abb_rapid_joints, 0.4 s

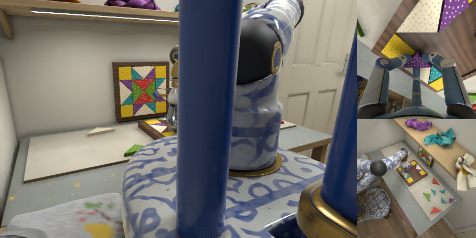R joints 65 71 71 109 -76 67 111, 487 -123 55, 0 0 -100, 29 -96 0, 28, tips 0 -22 147, 19 11 147, -20 11 147. Torso joints 544. Base. Camera -238 275 339, 84 -45 -29, -47 -88 2
MoveAbsJ [65.1,70.7,71.5,108.6,-76.5,67.2,110.8], vmax, fine, tool0;
g_MoveTo 28.3;
Set_thumb [0.0,-21.9,146.7];
Set_index [19.3,10.7,147.1];
Set_middle [-19.5,11.2,147.0];
Set_torso [543.6];
Set_base [0.0,0.0,0.0];

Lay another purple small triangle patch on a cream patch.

g_MoveTo 31.5;
Set_thumb [0.0,-23.0,146.7];
Set_index [20.5,11.2,147.1];
Set_middle [-20.6,11.6,147.0];
